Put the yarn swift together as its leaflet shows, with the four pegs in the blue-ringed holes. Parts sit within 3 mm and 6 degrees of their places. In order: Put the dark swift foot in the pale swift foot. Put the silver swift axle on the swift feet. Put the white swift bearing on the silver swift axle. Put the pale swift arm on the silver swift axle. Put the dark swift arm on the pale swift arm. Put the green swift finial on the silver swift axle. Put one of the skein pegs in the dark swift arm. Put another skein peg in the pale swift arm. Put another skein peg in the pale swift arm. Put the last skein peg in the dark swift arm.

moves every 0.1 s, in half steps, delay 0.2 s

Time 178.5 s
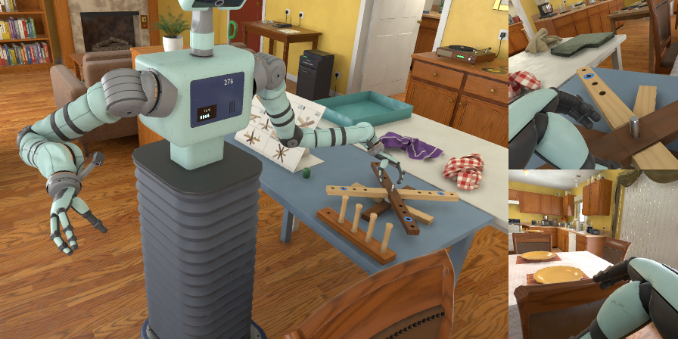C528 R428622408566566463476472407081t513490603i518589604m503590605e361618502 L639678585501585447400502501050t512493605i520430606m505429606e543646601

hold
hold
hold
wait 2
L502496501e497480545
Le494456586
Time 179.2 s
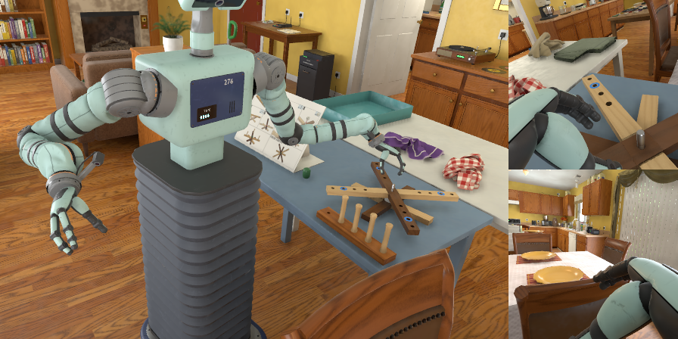C528 R428622408566566463476472407081t513490603i518589604m503590605e361618502 L639672586501585447400502502050t512492605i520430606m506429606e544645604

L500498500e498440594
Le507430586
Le514422578
Le522414565
Le530410553
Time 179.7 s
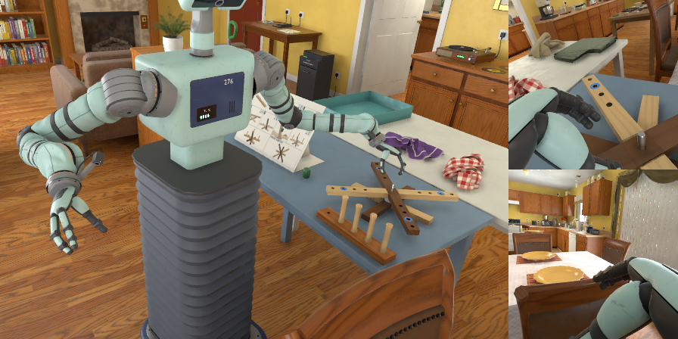C528 R428622408566566463476472407081t513490603i518589604m503590605e361618502 L639672586501585447400502502050t512492605i520430606m506429606e544633623

Le536408540
Le529434522
hold
hold
hold
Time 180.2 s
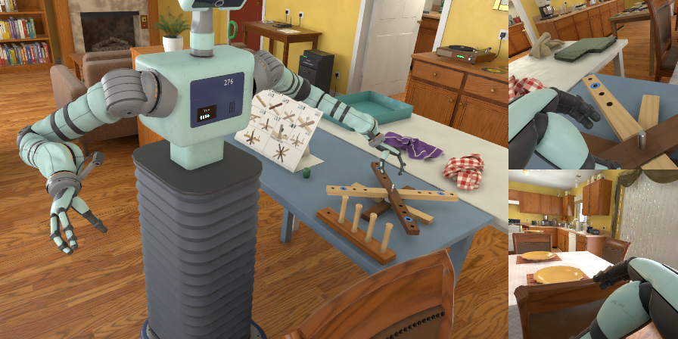C528 R428622408566566463476472407081t513490603i518589604m503590605e361618502 L639672587501585447400502501050t512492605i520430606m506429606e552610635

L498496499500502500500t500501500i500499500m500499500
L491488503500510500500
L482478505502522501500
L475478507502530501500i500499500
L472482510500536500500
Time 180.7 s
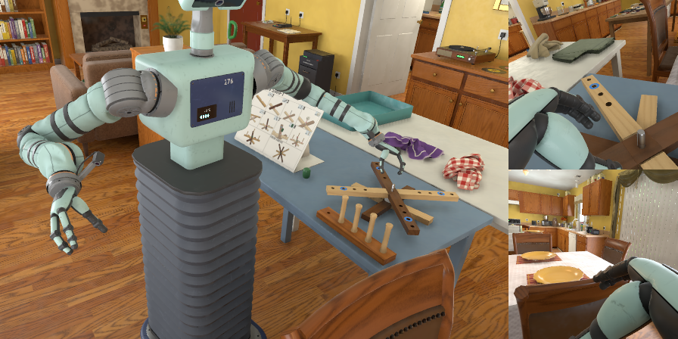C528 R428622408566566463476472407081t513490603i518589604m503590605e361618502 L638671587499585447400502505051t512493605i520429606m506429606e551610636

L469488511500538500500
L470492510500538500500
L470494510502538501500
L470494510502538501500
L470496510501538503500
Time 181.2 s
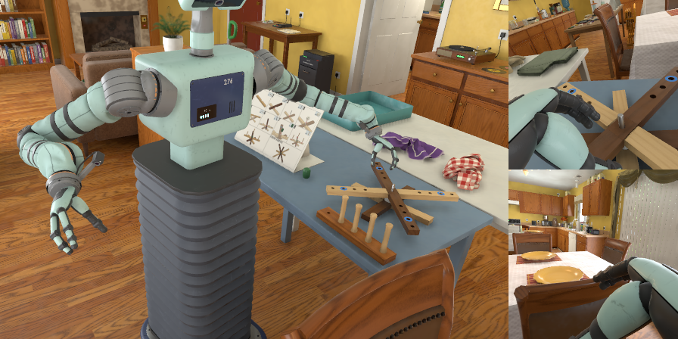C528 R428622408566566463476472407081t513490603i518589604m503590605e361618502 L630667590483585451407502537052t512493605i520429606m506428606e548613636

L470496510501538503500
L470496510502538501500
L470496510502538501500
L470498510502538501500
L470500510502538501500
